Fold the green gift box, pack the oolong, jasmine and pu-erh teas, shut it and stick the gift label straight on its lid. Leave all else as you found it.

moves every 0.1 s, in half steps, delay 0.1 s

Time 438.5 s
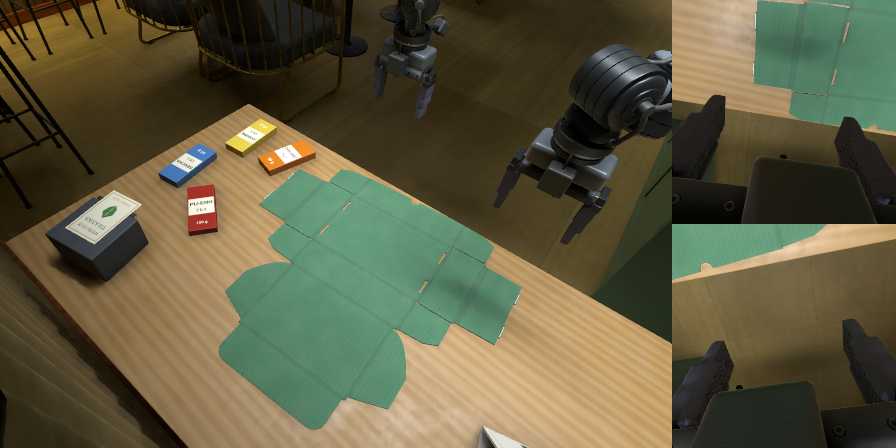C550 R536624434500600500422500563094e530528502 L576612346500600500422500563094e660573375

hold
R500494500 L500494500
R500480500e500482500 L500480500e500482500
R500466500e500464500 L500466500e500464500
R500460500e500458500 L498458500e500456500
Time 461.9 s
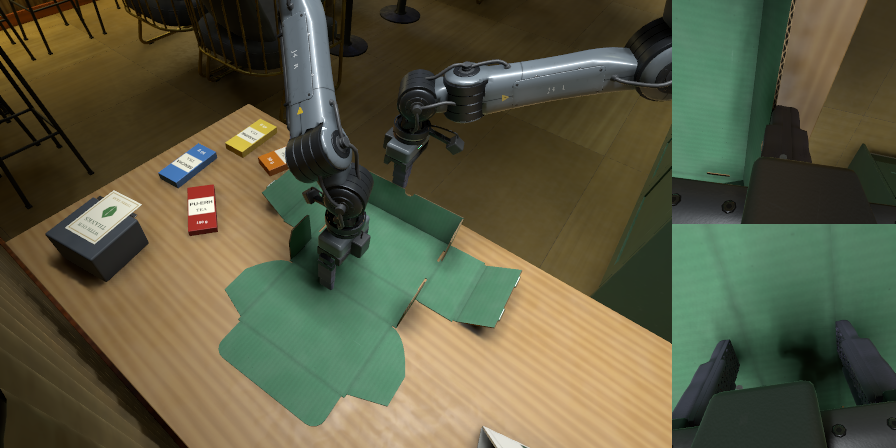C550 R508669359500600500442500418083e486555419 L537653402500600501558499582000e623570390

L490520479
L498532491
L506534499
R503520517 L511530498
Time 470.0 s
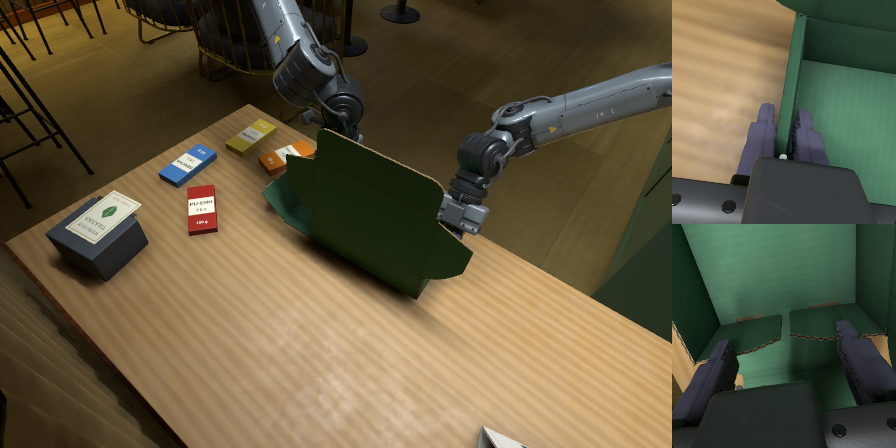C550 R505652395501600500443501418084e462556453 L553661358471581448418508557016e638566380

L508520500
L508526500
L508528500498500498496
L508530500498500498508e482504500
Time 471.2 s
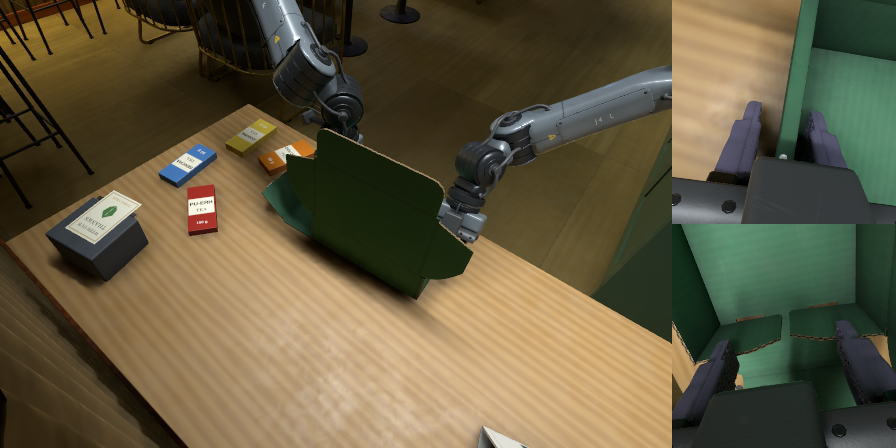C550 R505652395501600500443501418083e462555453 L554665358474583451418507557038e636566380

hold
R488486518498512502475 L503516497
R477458530491528504500 L503510497
R463460539480546506500e460470583 L502510498
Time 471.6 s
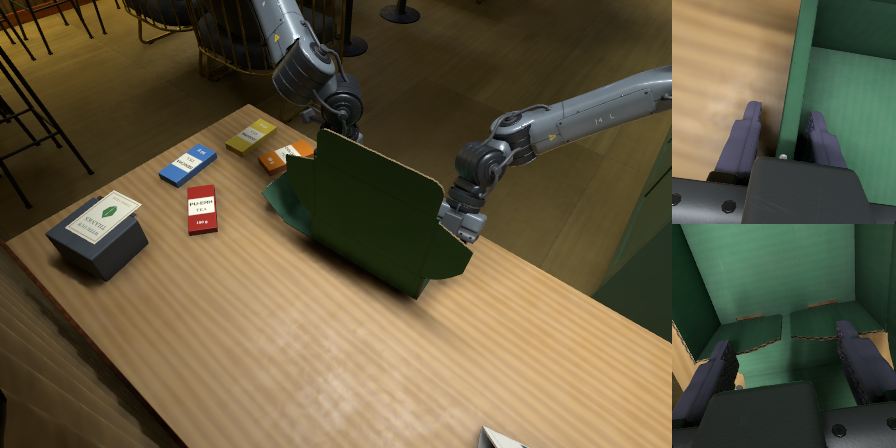C550 R503649397500600499437499422084e459554459 L554665358474583451418508557038e636567380

R452482545474560509500e456458599 L502510498
R446494550471564510500
R447496548470564508500
R446500542469564504500
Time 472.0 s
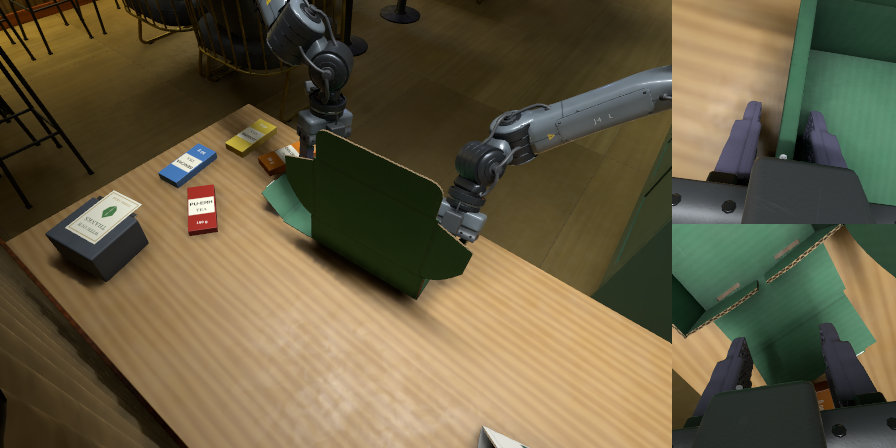C550 R493645406489598481411482458058e451545479 L553665358473582450418508557038e636567380

R441504536465564499500
R440504532462564496500
R438504532460564496500
R440506532460564498500
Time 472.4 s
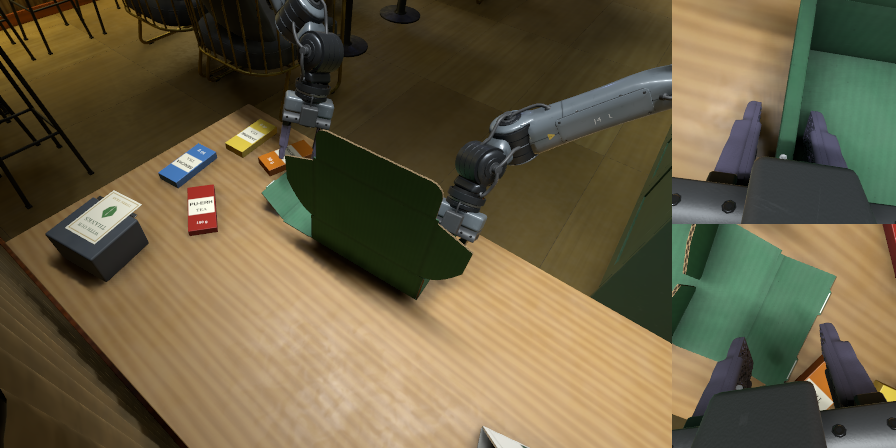C550 R479645415475590463403481518058e450539490 L553665358473582450418508557038e636567380

R438508534462562498500e519508525
R437530525472550498500e519514508
R439552516482532498500e519522496
R464540507490516500500
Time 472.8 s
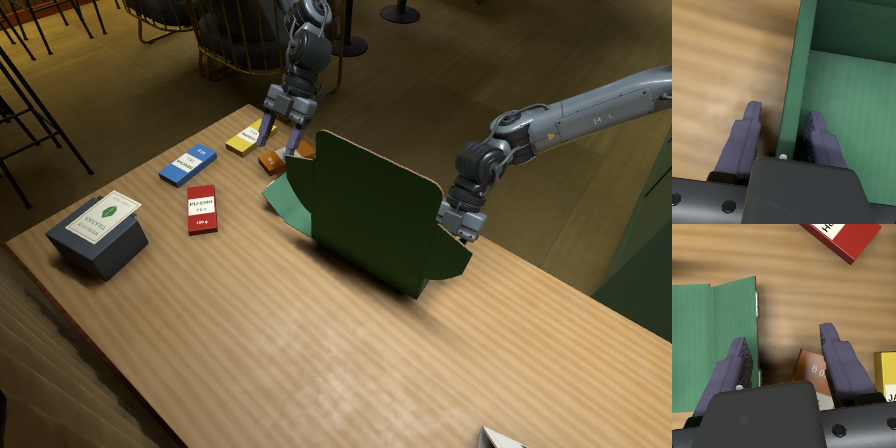C550 R466650420462582457416490553058e454542493 L553665358473582450418508557038e636567380

R487516505
hold
hold
R504526499
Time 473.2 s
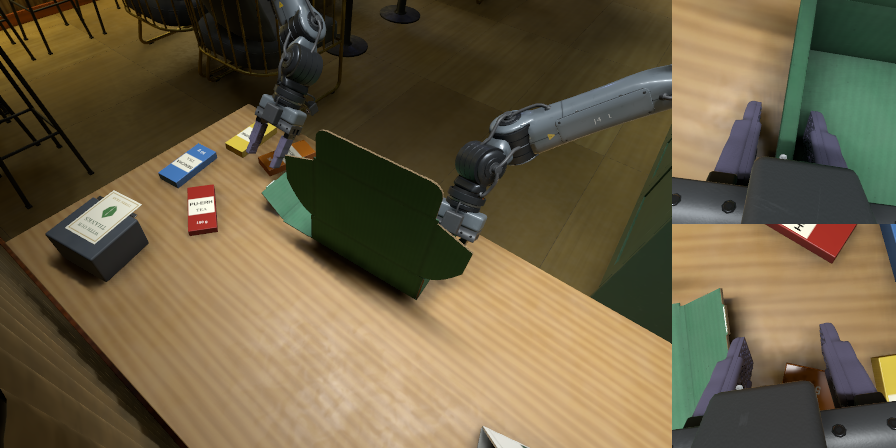C550 R463653421460581456418491557058e455543493 L553665358473582450418508557038e636567380

R509550496
R523534487
R536504477
R543482472
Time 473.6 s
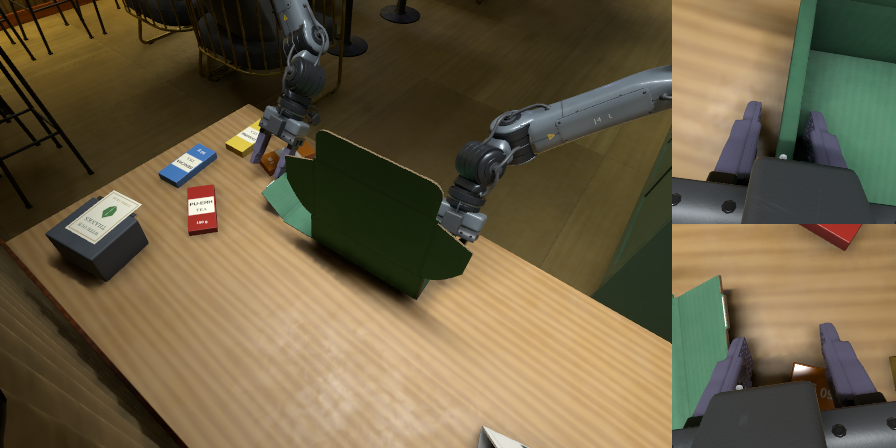C550 R466660419460580456419491557057e460548490 L553665358473582450418508557038e636566380

R557474463
R564468458e510516482
R566464457e511520476
R560450458e515520477
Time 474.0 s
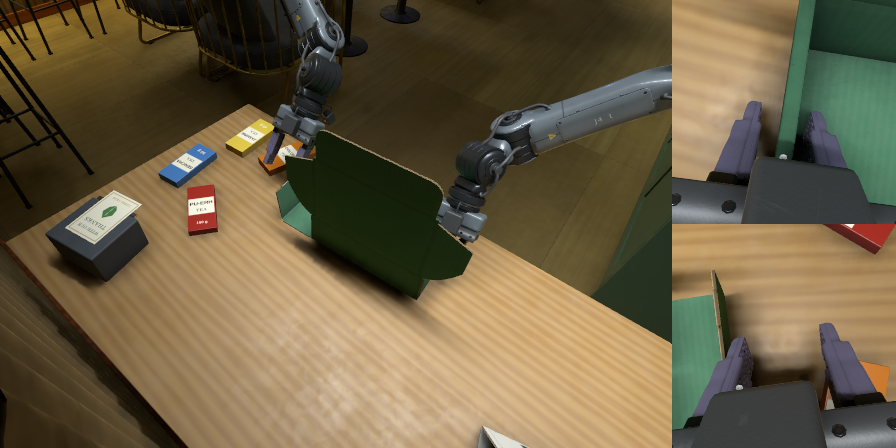C550 R477653411461581456418492557058e461551487 L553665358473582450418508557038e636567380

R567446455e525526471
R577458447e537538459
R582478444e552546450
R582502444e563548444
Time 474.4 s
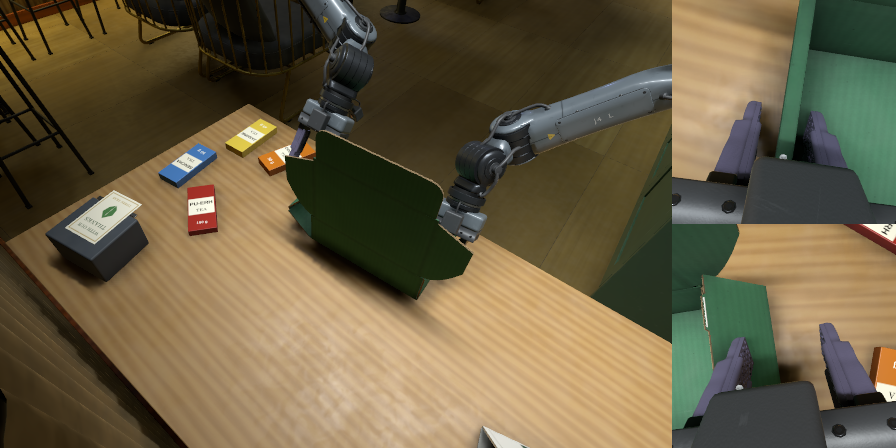C550 R495643399461581456418491557058e469559479 L553665358473582450418508557038e636567380

R574522448500500500494e567542445
R550538466e553528462
R524546485500500500482e535516481
R507548497
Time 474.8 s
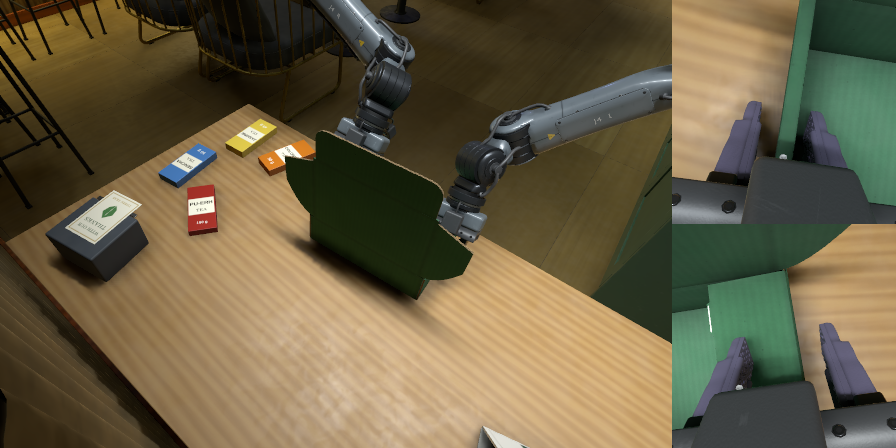C550 R506648391461581456418491557050e481565470 L553665358473582450418508557038e636566380

R499546504500500500481
R499544506
R505546505501498496490
R500554508
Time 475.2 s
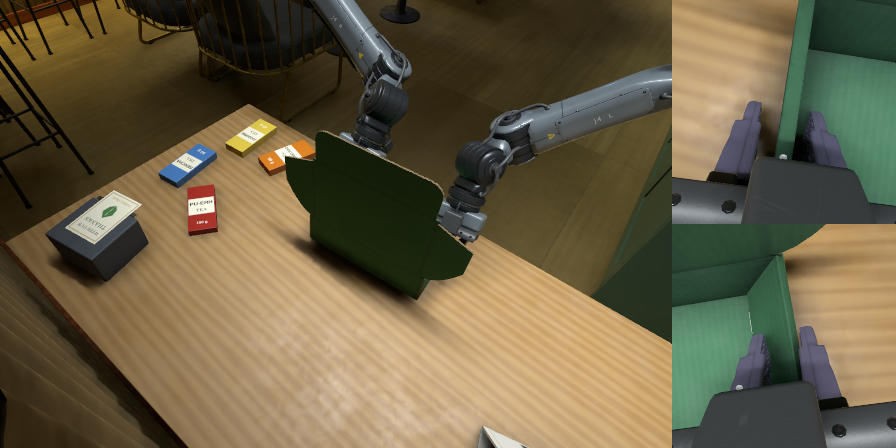C550 R503655392459580456419490558024e482566471 L553665358473582450418508557038e637566380

R508502500500500500490 L506500499500500500500
R506500499498500500490
R508502493
hold
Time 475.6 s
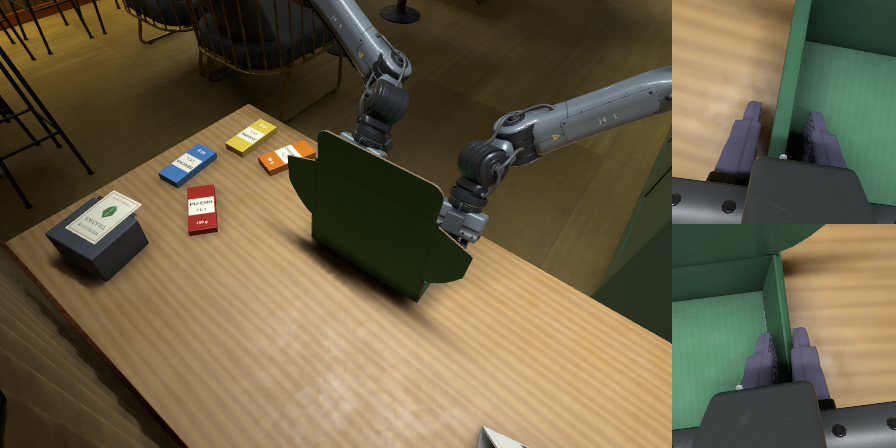C550 R505654392460580456419490557016e482566471 L555665358473583452419508558038e638566379

hold
R501506496500502500524 L498508500493498503500
R503512495500502500508 L497514497489498504500
R498524502
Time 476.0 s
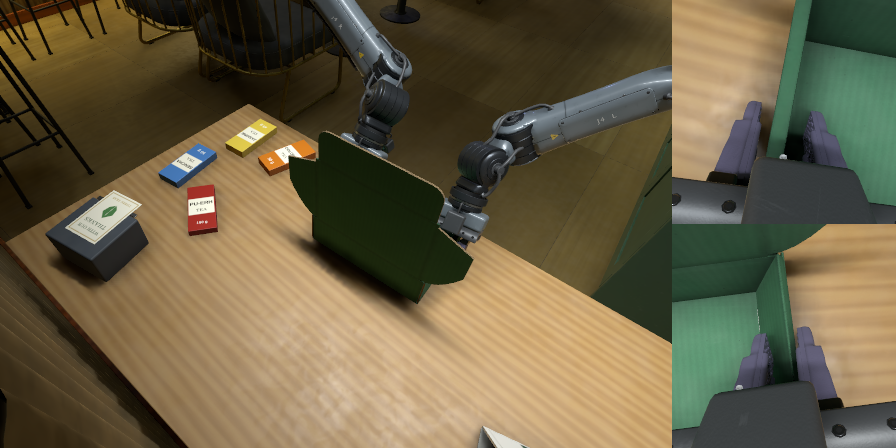C550 R505655391460580456419491558037e483566470 L554665357473582449418508557038e636566380

R490532510502500500479
R482534517
R482534517
R482524517502500500494
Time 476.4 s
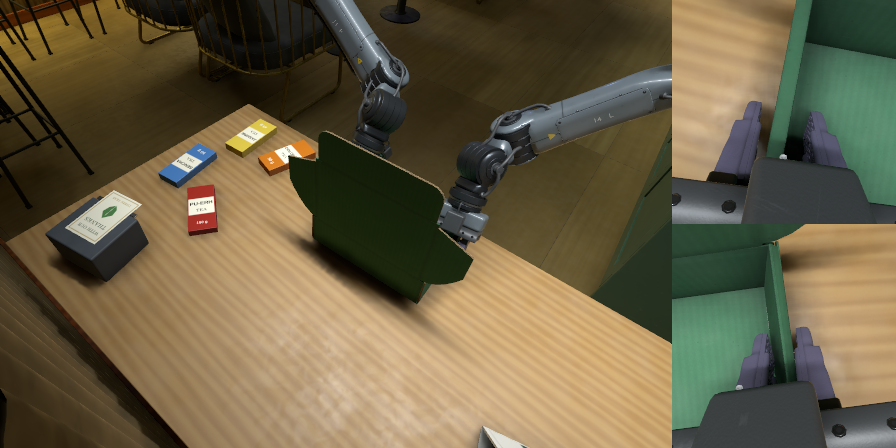C550 R504661392461581456419492558020e485566471 L554665357473582449418509557038e636567380

R483508513502500502500
hold
hold
R485510511
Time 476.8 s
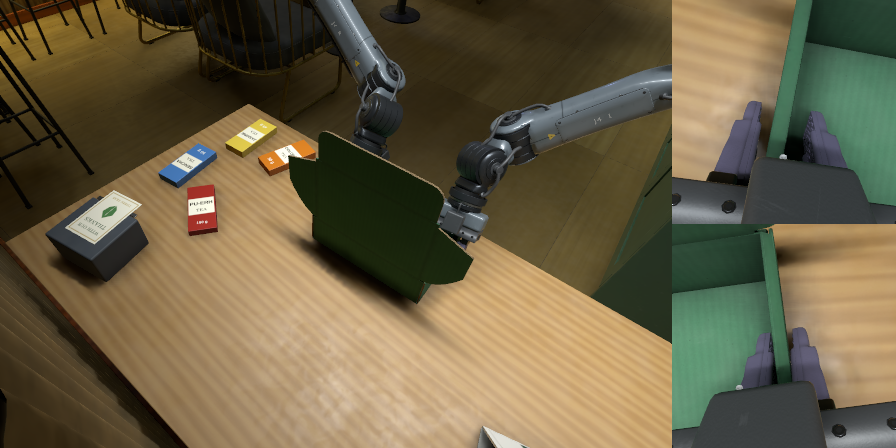C550 R504662392461580455419493558016e484566472 L554665357473582449418509557038e636567381

R485518511
R485524513
R485528511
R485530511
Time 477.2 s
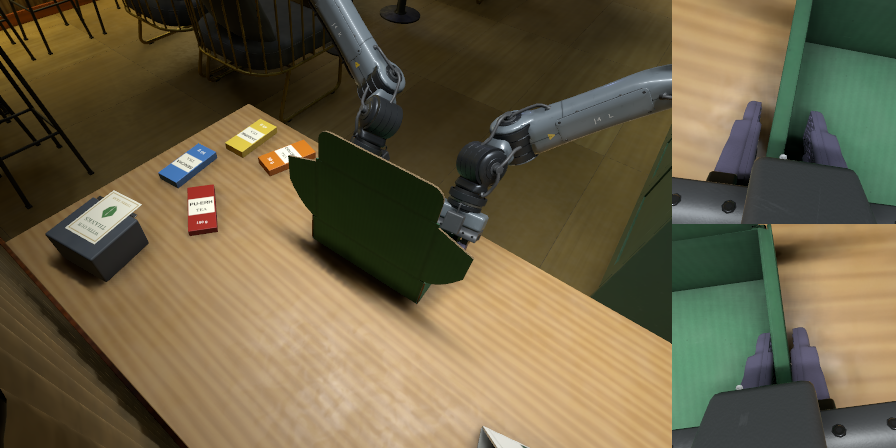C550 R504664392461581457419493559017e486567471 L554665357473582449418509557038e636566381

R486530509
R486528509 L496516501
R484528509 L496520501
R484528509496496507522 L496524501
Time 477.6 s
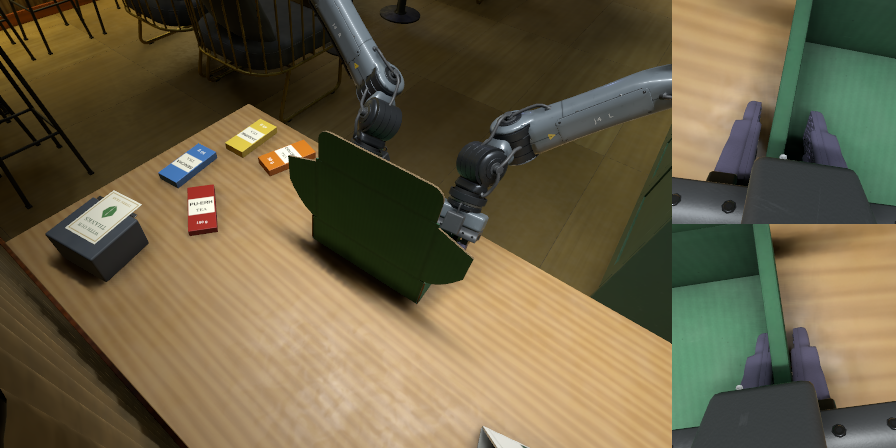C550 R504665392462583458419493559016e486567471 L554665357473582449418509557038e636566381

L496526501
R482528508 L496526499
hold
R482514508e504502489 L496512499
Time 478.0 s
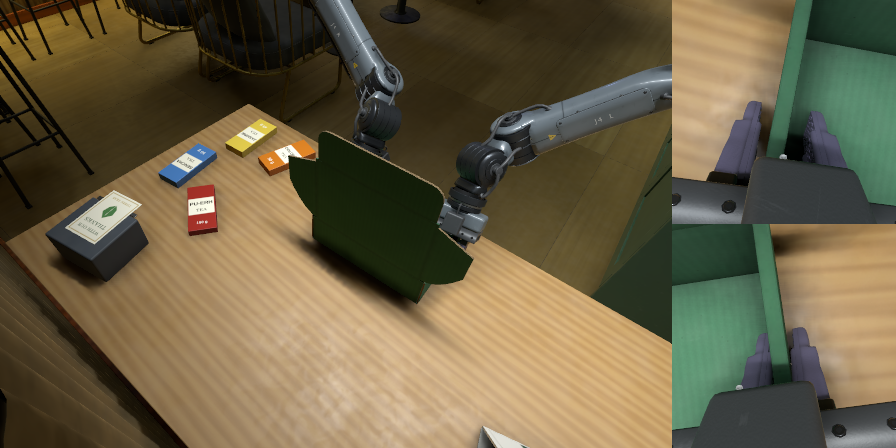C550 R504665393463583459419493559017e485567472 L554665358474583450419509557038e636566380

R484490507e493496494 L496488499
R485480505494498509500e490496498 L496478499
R491486502e496496499 L496484499
R501492496
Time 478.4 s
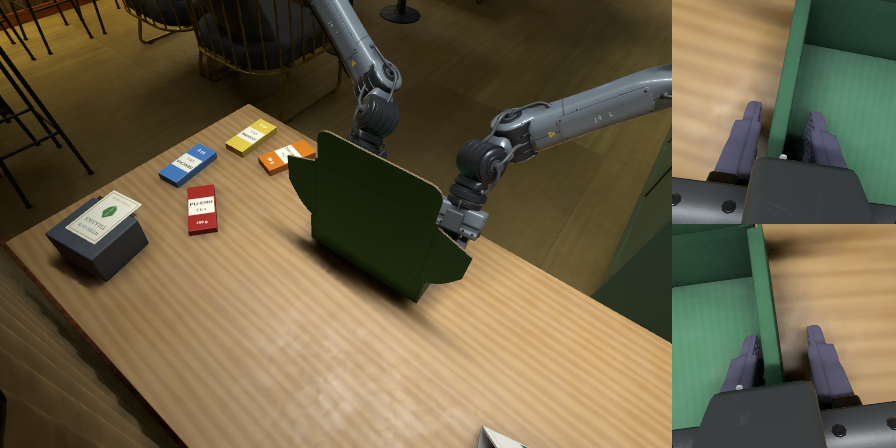C550 R502663394460582458419490558038e483566471 L553663358473581448418509557038e637566380

hold
hold
hold
hold
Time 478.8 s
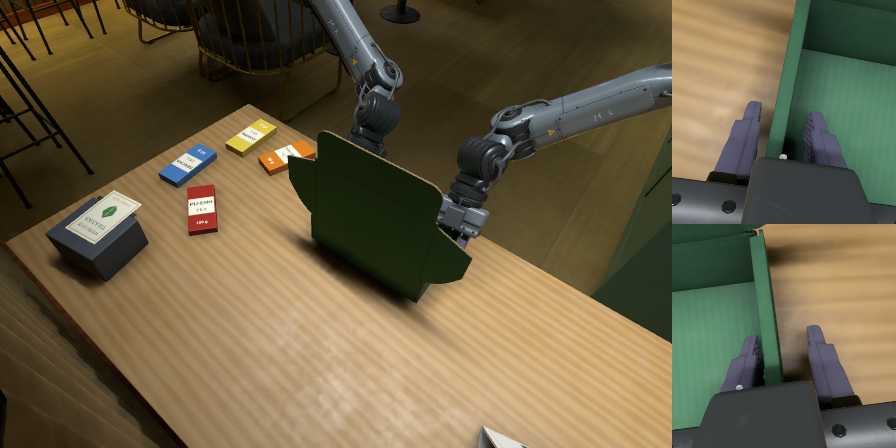C550 R502662394460581457419491558038e483566471 L554662358472580447418509557038e637566381

R498502498 L498502500
hold
L498502498
hold
L500502500
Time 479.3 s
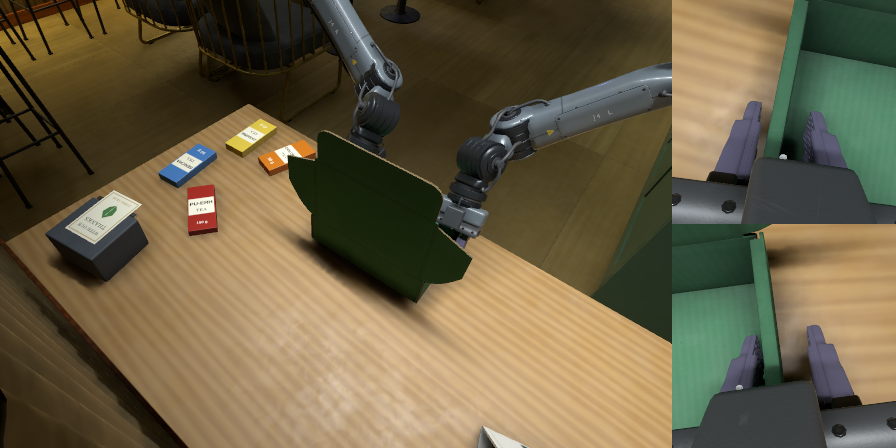C550 R502662393460581457419491558038e483566471 L553662357472580447418509557038e636566381

R502496502 L502496502
R514468511500504500500 L509468508500504500500
R524438523500506500500 L518438512500506500500
R525420534 L529420518e549478482
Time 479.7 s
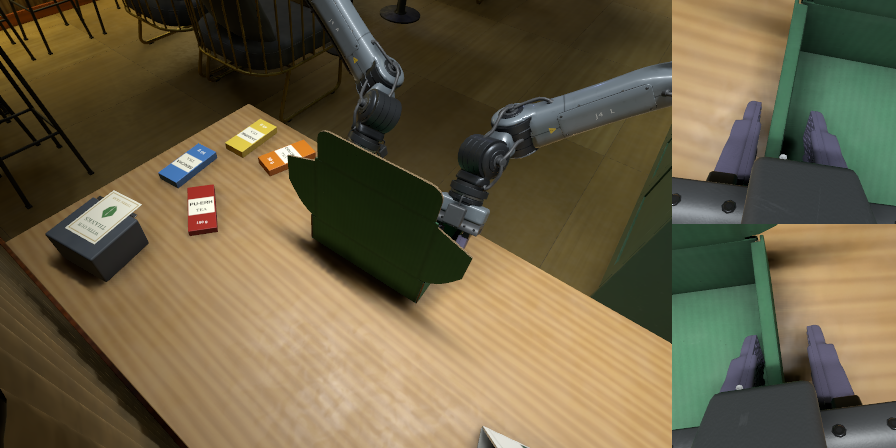C550 R504657395459581457420491559038e483565473 L554657359471580447419509558038e642564379

R515420544500504498540 L536418522500502500500
R487450569506512491500e465478538 L556444504
R468484593510520484500e448464561 L578474482
R455498603512522480500e441450577 L586486471
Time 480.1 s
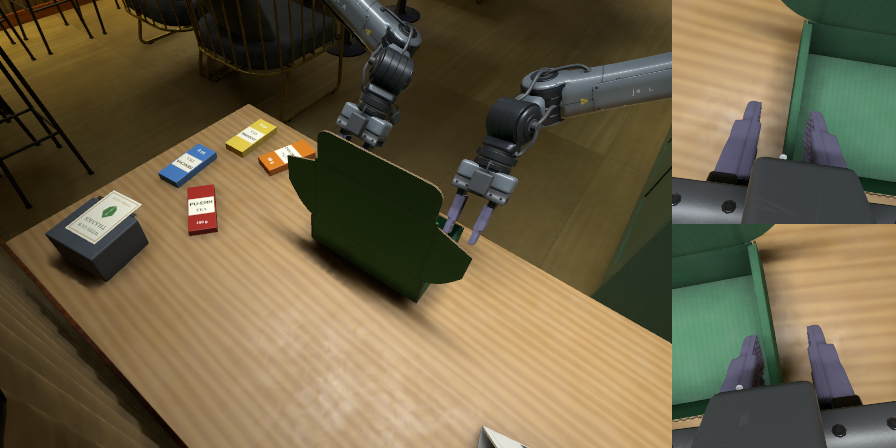C550 R504643408461584462423493564052e475560482 L565643360470580448420509559038e655557374

R455500607513522478500e441436584 L579488474
R455500607513524478500e444424582 L548494484
R455500605513524478500e446416579
R453498605513524478500e450410571
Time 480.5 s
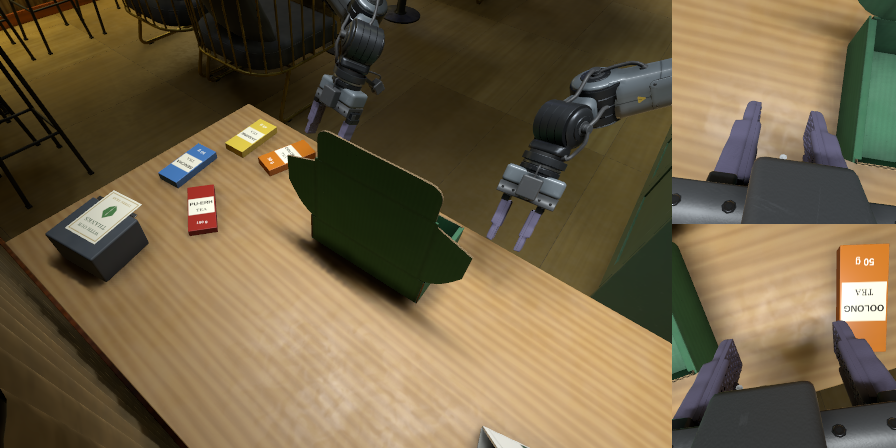C550 R495643431470593477436498576078e462544501 L579640356470580448420509559038e663550370

R461498598512522480500
R479500561507512487500 L502500500
R494500519
R502502498500500498500
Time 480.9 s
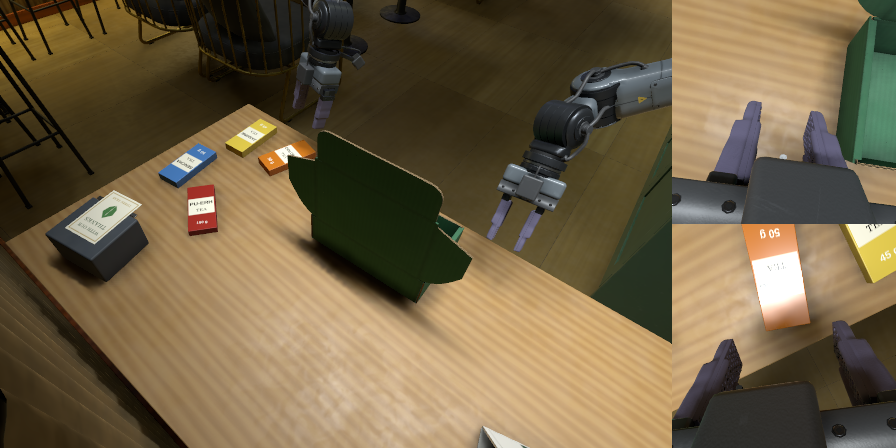C550 R487643448479597487445500584078e456532508 L578641356470580448420509559038e663550370

R500502498
hold
R500500500
hold
